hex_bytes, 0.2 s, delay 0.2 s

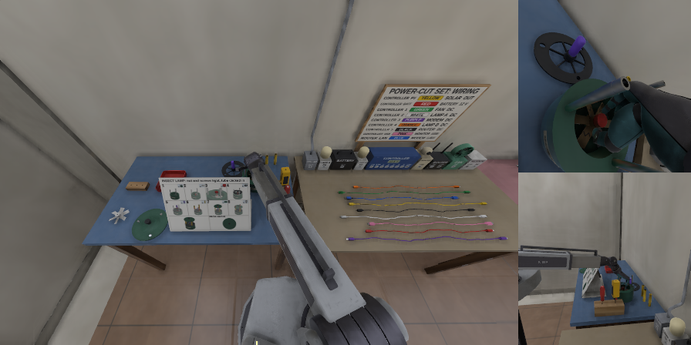R -19 807 664, 18 98 -9, -9 11 99, 15, tips 15 25 122, 15 72 123, 6 36 86, -9 31 78, -18 32 70. Base. Camera 893, 0 77 64, 100 0 0

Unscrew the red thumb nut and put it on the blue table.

800800800800800800ECF8018278018017EF800800800800800800800800800800800800800
